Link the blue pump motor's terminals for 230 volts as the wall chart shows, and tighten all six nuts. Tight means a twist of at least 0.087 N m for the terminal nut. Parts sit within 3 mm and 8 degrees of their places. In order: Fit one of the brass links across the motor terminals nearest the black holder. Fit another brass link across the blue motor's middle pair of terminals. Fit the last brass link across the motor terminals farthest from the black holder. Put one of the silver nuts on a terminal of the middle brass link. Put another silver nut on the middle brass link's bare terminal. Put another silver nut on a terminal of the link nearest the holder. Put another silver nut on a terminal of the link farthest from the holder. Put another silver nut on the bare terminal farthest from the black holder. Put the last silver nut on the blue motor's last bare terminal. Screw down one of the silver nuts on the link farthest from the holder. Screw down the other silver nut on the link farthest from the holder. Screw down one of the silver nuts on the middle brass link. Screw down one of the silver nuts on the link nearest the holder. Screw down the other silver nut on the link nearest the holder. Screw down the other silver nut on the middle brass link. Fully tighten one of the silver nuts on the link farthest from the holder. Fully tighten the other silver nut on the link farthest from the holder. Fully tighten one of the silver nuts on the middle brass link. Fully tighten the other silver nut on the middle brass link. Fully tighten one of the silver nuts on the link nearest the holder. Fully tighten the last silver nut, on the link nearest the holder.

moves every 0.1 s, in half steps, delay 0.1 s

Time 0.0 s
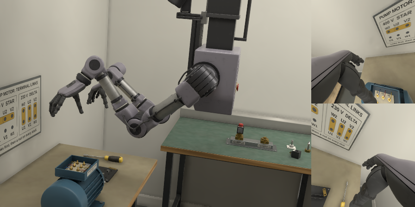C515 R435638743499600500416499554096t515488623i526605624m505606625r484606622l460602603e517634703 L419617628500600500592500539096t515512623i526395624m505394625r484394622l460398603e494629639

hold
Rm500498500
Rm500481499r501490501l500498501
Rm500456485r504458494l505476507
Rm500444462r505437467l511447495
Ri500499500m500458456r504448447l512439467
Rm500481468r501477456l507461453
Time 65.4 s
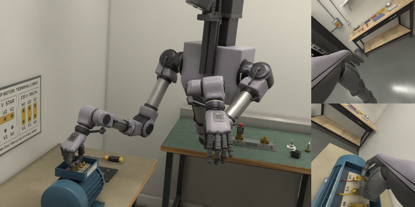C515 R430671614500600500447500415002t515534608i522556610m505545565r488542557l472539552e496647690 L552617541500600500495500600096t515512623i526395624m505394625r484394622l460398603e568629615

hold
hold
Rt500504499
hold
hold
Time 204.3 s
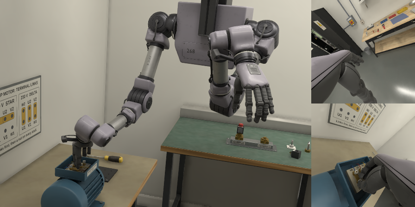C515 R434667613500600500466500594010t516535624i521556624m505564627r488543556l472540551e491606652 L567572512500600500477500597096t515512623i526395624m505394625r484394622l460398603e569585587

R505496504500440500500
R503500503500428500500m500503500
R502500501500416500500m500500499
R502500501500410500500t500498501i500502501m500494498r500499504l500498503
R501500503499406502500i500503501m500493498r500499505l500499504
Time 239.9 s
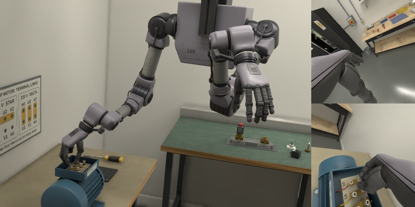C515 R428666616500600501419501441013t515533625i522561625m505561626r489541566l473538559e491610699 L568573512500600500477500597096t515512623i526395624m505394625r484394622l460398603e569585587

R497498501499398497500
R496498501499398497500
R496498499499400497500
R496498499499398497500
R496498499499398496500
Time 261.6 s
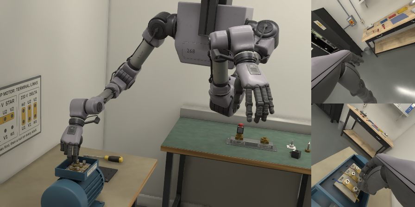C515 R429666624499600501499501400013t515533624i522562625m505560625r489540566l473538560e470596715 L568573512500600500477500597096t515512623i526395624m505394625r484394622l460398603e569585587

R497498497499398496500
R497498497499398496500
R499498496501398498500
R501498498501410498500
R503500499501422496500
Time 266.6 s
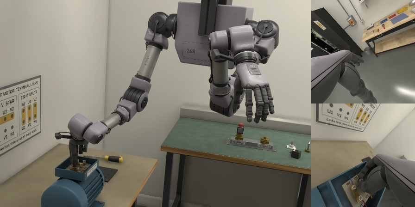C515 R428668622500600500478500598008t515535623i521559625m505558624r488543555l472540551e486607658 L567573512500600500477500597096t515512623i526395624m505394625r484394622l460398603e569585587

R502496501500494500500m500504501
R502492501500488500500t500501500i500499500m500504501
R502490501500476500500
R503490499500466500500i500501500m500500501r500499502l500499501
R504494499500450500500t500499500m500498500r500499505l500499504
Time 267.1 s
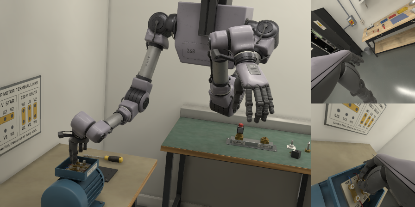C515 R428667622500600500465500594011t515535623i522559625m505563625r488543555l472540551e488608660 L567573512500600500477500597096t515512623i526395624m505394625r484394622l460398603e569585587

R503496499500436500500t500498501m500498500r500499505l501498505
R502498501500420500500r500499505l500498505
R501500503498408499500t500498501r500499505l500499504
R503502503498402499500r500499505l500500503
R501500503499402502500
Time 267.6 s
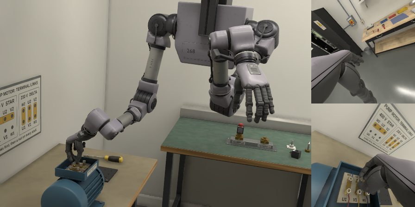C515 R429666622501600500412501548013t515533624i522561625m505561625r489541563l473537558e497612675 L568573512500600500477500597096t515512623i526395624m505394625r484394622l460398603e569585587

R499500502499402502500r500499502
R499500502498400499500
R499500504498400499500
R499500502498400499500
R499500502498402499500
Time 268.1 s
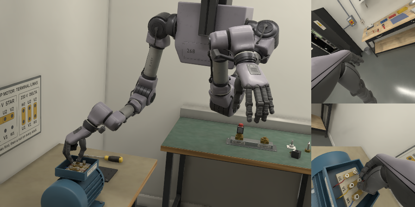C515 R429666623500600501409500459013t515533625i522561625m505561625r489540566l473538559e496610700 L567573512500600500477500597096t515512623i526395624m505394625r484394622l460398603e569585587

R497498501498400499500
R497500503499402497500
R497500501499402497500
R496498501499400497500
R496498501499400497500
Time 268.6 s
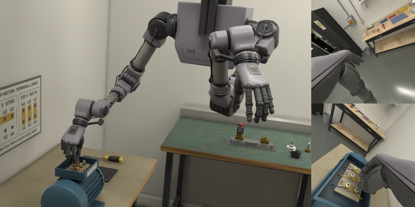C515 R429666624499600501478501403013t515533625i522561625m505561625r489540566l473538559e476599715 L568573512500600500477500597096t515512623i526395624m505394625r484394622l460398603e569585587

R496498499499400496500
R497498497499400496500
R499496496499410496500
R501498498499424496500
R501502498501440498500
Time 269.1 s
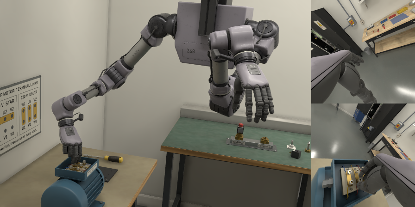C515 R428666623499600500561500421013t515533625i522561625m505561625r489540566l473538559e459593703 L567573512500600500477500597096t515512623i526395624m505394625r484394622l460398603e569585588

R501506498501454498500
R500508500501468498500
R500508500503480499500t500502500i500499500m500499500
R500508500503488499500t500506500i500496500m500496500
Ri500495500m500495500
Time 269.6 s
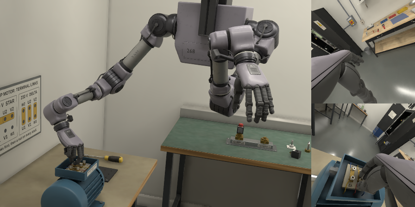C515 R428668623500600500584500445012t515534625i522560625m505560625r489540566l473538559e458596690 L567573512500600500477500597096t515512623i526395624m505394625r484394622l460398603e569585588

R500502500t500505500i500495500m500495500
Rt500500499m500495500
R500500500500502500500t500505498i500498499m500499499
Rt501513496i500495498m500496498r500500498l500500499
R499500502499508502500t502521493i499492497m500494496r500500497l500500497
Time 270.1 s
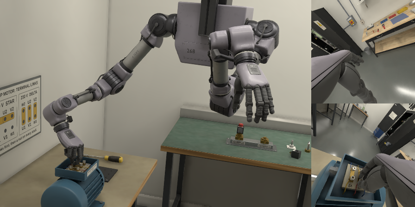C515 R429668623500600500584500446005t515536624i521557625m505556625r489540566l473538559e459596689 L568573512500600500477500597096t515512623i526395624m505394625r484394622l460398603e569585587

R500500500500518500500t502521492i499490496m500491495
R502500501500532500500i499489496r500500497
R502500501500546500500m500489495r500500497l500500498
R502500501500562500500t501513496i499494498m500492497l500500498
R500500500500578500500t501512496m500492496r500500497l500500498
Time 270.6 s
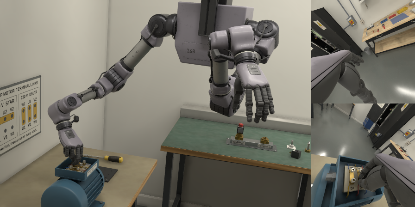C515 R429669623500600501564500424000t516540624i521554625m505557625r489540561l473538555e459595697 L568573512500600500477500597096t515512623i526395624m505394625r484394622l460398603e569585587

R500500500499586502500t501513495m500491496l500501498
R500502500499592502500t501515494i499493497m500490495r500501497l500501498
R500502500499590502500t501517493m500489494l500501498
R501500498499592502500i499491496m500488494r500501498l500501498
R501500498499592502500t500517493i499492497r500501498
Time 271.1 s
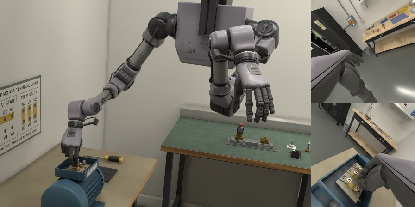C515 R429669623500600501489501401000t516541624i521555625m505557625r488541558l473539552e469596713 L568573512500600500477500597096t515512623i526395624m505394625r484394622l460398603e569585587

R499500497499594502500r500501499l500501499
R499500497499594502500
R498500499500592500500r500501499
R496500499502592501500
R496500499502592501500
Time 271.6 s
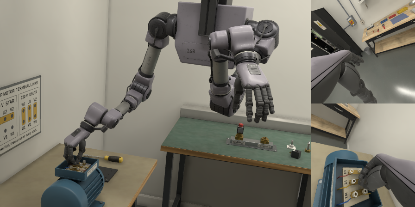C515 R430669622501600499417500445000t516541624i521553624m505557625r488542556l472540551e491607707 L568573512500600500477500597096t515512623i526395624m505394625r484394622l460398603e569585587

R496500499502592501500
R496500499502592501500
R496500501502592501500t499517493i500495498
R496500501502590501500
R497500501502594501500t499515494i500497499
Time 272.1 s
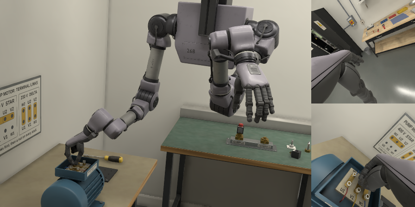C515 R429669621501600499404501527000t516541624i521552624m505557625r488543555l472540551e499613685 L568573512500600500477500597096t515512623i526395624m505394625r484394622l460398603e569585588

R497500503502590501500t500517493m500487493
R497500503500588500500
R499498504500582500500t500513495m500489495
R498498506503568499500t500505498i500499499m500496498
R501500504503554499500t500499500i500501500m500501500
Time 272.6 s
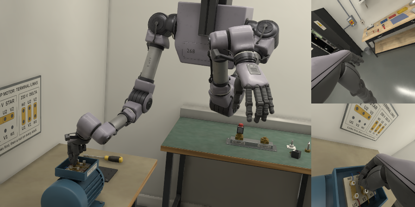C515 R428669622500600499453500588000t516540624i521552624m505557625r488543555l472540551e492610664 L567573512500600500477500597096t515512623i526395624m505394625r484394622l460398603e569585588

R501500504500538500500
R503500503500524500500i500501500m500501500
Rt500500499i500501500m500501500
Rt500499499i500503500m500503500
Rt500498499i500504500m500505500
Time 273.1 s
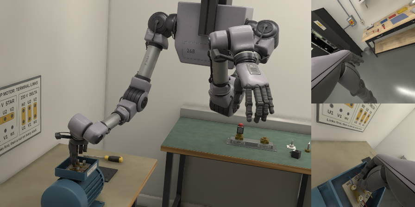C515 R428668622499600500478500597004t516537624i521555624m505558625r488543555l472540551e486607658 L567573512500600500477500597096t515512623i526395624m505394625r484394622l460398603e569585587

Ri500504500m500506500
Rm500506501
Ri500501500m500506501
R499502502i500499500m500506502
Rm500506502
Rm500506503
R501502503m500506503
R501498503498494499500
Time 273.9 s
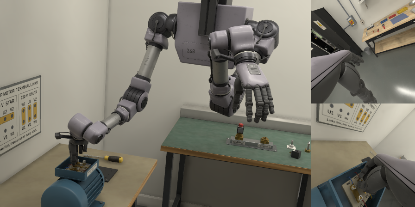C515 R428668622500600500478499597009t516535623i521558624m505562624r488543555l472540551e486607658 L567573512500600500477500597096t515512623i526395624m505394625r484394622l460398603e569585587

R503494503498488499500
R503492503500478500500m500505502
R502492501500466500500
R502494501500450500500m500503501
R503498499500436500500m500501500
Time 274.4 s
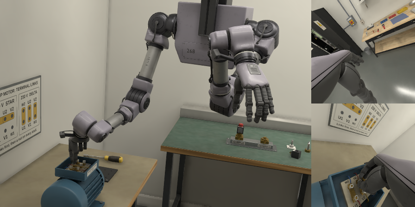C515 R428666622500600500459500591012t516535623i521558624m505567627r488543555l472540551e489609661 L567573512500600500477500597096t515512623i526395624m505394625r484394622l460398603e569585587

R504500499500422500500t500499501i500502501m500495499r500498505l500499504
R504500501498410499500t499498501m500494498r500499506l501498505
R501500503497404501500i500502501r500500507l501498506
R499500502497400501500i500502500r500499506l500499504
R499498502499400502500t500499500l500500503
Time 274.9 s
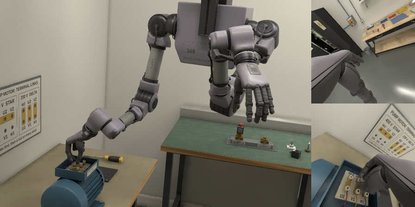C515 R429666622500600500406500535012t515534624i522560625m505561625r488542562l473538557e498613679 L568573512500600500477500597096t515512623i526395624m505394625r484394622l460398603e569585587

R501498503499400502500r500499503l500500502
R499500502498400499500
R499500504498402499500r500500501
R497498501498402499500
R499498502498402499500
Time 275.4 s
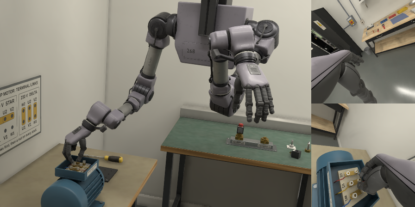C515 R429666623500600501416500446013t515533624i522561625m505561625r489540566l473538559e494609704 L567573512500600500477500597096t515512623i526395624m505394625r484394622l460398603e569585587

R497498501497402497500
R496498501499402497500
R496498501499400497500
R496498499499402497500
R496498499499402497500
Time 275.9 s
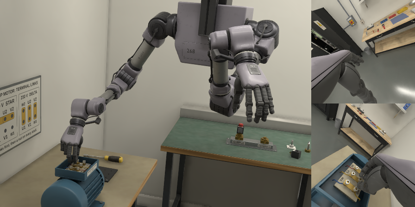C515 R429666624499600501492501400013t515533624i522561625m505561625r489540566l473538559e472597715 L567573512500600500477500597096t515512623i526395624m505394625r484394622l460398603e569585587

R497496497499400497500
R499496496499410497500
R501498496499422497500
R501502498499438496500
R501504498501454496500
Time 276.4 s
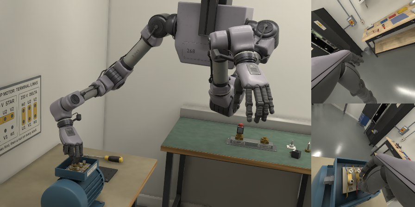C515 R428666623499600499567500426013t515533624i522561625m505561625r489540566l473538559e459594701 L568573512500600500477500597096t515512623i526395624m505394625r484394622l460398603e569585588

R501508498501468498500
R500510500500478500500t500501500m500499500
R499508502502488501500t500504500i500497500m500496500
R500504500502494501500i500496500m500495500
Rt500504500i500496500m500495500
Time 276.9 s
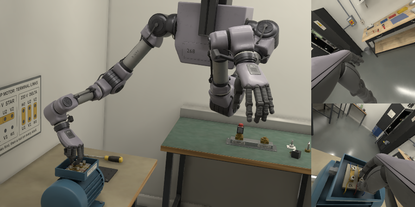C515 R428668623500600500582500443010t515535624i522560625m505559625r489540566l473538559e458596691 L567573512500600500477500597096t515512623i526395624m505394625r484394622l460398603e569585588

R500502500500502500500t500504500i500496500m500497500
Rt500504500i500496500m500501500
R499500502500502500500t500502499i500499500m500498499
R499500502500508500500t501508497i500496498m500494497r500500499l500500499
R502502501500516500500t502513495i500494497m500491496r500500497l500500497
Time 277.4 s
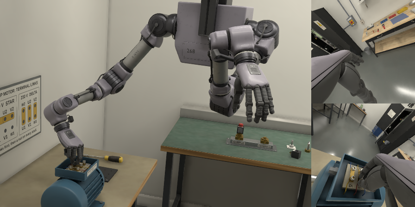C515 R428669623500600500582500442004t515538624i521557626m505557626r489540566l473538559e459596690 L568573512500600500477500597096t515512623i526395624m505394625r484394622l460398603e569585587

R502500501500530500500
R501500503500544500500t502514495i499494498r500500497
R501500503500560500500t502516494i499493498m500493497r500500497l500500498
R501500503500576500500t502517493i499492497m500492496l500500498
R503500503500586500500i499491496r500500497l500500498
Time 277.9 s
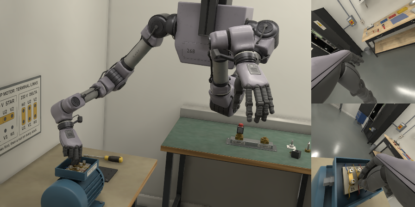C515 R429669623500600501552501415001t515540624i521556625m505555625r489540561l473538556e460595701 L567573512500600500477500597096t515512623i526395624m505394625r484394622l460398603e569585587

R504502501500590500500i499490496m500491496r500501497l500501498
R504500499498590499500i499489496l500501498
R504500499497594501500r500501497l500501498
R503500497499592502500
R503500497500592500500
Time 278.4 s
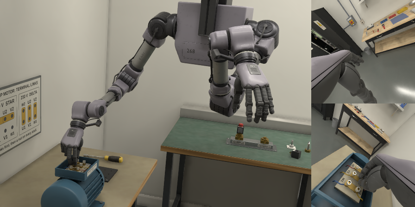C515 R429669623500600500471500404000t515541623i521556625m505555625r488541557l473539552e473598714 L567573512500600500477500597096t515512623i526395624m505394625r484394622l460398603e569585587

R501500496500592500500t501516494r500501499l500501499
R501500496500594500500
R501500496501594503500
R499500496501594503500
R499500497500594500500
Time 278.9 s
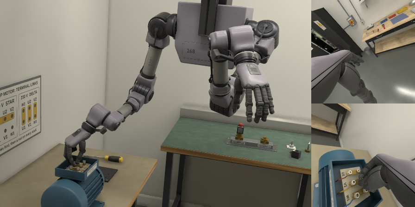C515 R429669623500600500409500458000t515540624i521556625m505555625r488542556l472540551e494609704 L568573512500600500477500597096t515512623i526395624m505394625r484394622l460398603e569585588

R497500497500594500500
R497500497502594501500
R497500497502592501500
R496500499502592501500
R496500499500590500500
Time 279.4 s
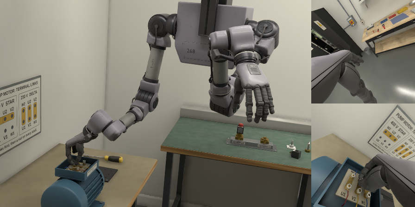C515 R429669622500600500409500542000t515539624i521555625m505554625r488542556l472540551e499613681 L568573512500600500477500597096t515512623i526395624m505394625r484394622l460398603e569585588

R496498501500588500500
R496498501502584501500t502515494i499492497m500493497
R497498501502570501500t501506498i500497499m500497499
R497498503500558500500t500499500i500501500m500501500
R497498503501540498500
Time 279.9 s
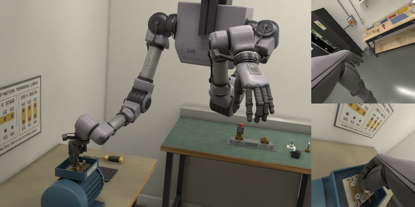C515 R428669622499600500461500592002t515538624i521555625m505554625r488542556l472540551e490609662 L567573512500600500477500597096t515512623i526395624m505394625r484394622l460398603e569585588

R499500502501526498500i500501500
R501500503500514500500t500501500i500501500m500501500
Rt501499500i500503500m500503500
Rt501498499i500505500m500505500
Rt501498499m500506500
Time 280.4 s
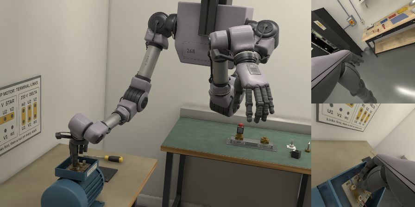C515 R428669622500600500478500597006t514535625i521558625m505555624r488542556l472540551e487607659 L567573512500600500477500597096t515512623i526395624m505394625r484394622l460398603e569585587

Ri500501500m500506501
Rm500506501
hold
Rm500506502
hold
Rm500505503
R501498503500496500500m500505503
R501494503500490500500
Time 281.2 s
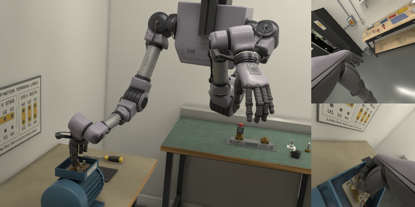C515 R428668622500600500478500597011t515534624i522560625m505559624r488542556l472540551e486607659 L567573512500600500477500597096t515512623i526395624m505394625r484394622l460398603e569585587

R502492501500480500500m500504502
R503490499500468500500
R503492499500452500500m500499500
R503496499500436500500m500498499r500499502l500499501
R504500501500418500500i500501500r500499505l500499504
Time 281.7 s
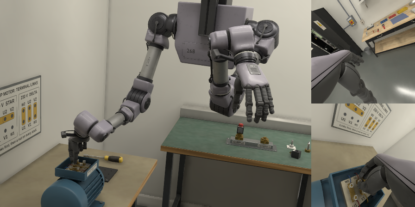C515 R428666622500600500454500589013t515534624i522560625m505563626r488542556l472540551e491609664 L567573512500600500477500597096t515512623i526395624m505394625r484394622l460398603e569585587

R504500501500406500500t500499501r500498506l500499504
R501500503500398500500r500498506l500499505
R499500502497396501500r500499505l500499504
R499500504497396501500l500499504
R501500504498394499500r500500502
